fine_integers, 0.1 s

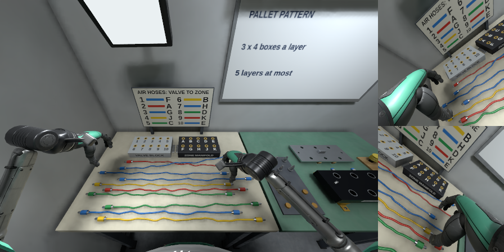R 378 -170 119, -2 3 -100, 100 3 -2, 73, tips 15 2 124, 24 87 126, 6 91 125, -10 40 66, -21 39 60. L 393 337 214, 0 -1 -100, -100 0 0, 73, tips 15 -2 124, 24 -87 126, 6 -91 125, -10 -40 66, -21 -39 60. Base. Head 0 40. Camera 90 0 617, 76 0 -65, 0 -100 0
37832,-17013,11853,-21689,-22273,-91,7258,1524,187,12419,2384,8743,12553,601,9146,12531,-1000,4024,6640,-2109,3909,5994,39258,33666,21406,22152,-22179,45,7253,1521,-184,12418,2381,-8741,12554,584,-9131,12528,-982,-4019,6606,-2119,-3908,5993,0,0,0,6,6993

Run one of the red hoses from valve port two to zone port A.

37839,-18409,9726,-21748,-22211,-107,5076,1524,1587,12419,2384,7643,12553,602,7946,12531,-1038,4038,6638,-2077,3917,5987,38565,33863,16678,22156,-22154,91,5070,1521,-1583,12418,2381,-7641,12554,584,-7931,12528,-995,-4024,6651,-2093,-3917,5988,2,2,5,10,6994
